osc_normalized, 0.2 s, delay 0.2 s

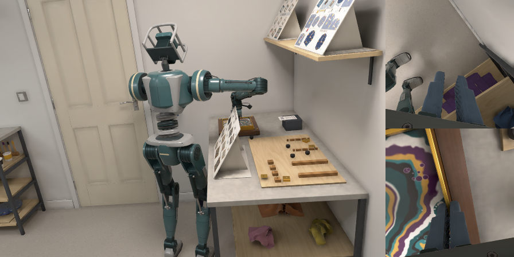R 351 -324 71, -1 -1 -100, -94 -33 1, 4. L 522 240 82, 0 -1 -100, 84 -55 0, 16. Base. Camera -1557 -881 770, 85 41 -33, 39 -91 -11

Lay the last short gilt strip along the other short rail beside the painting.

[0.000, 0.001, -0.027, 0.000, 0.000, 0.000, 1.00, 0.000, 0.000, 0.000, 0.000, 0.000, 0.000, 0.71, 0.000, 0.000, 0.000]
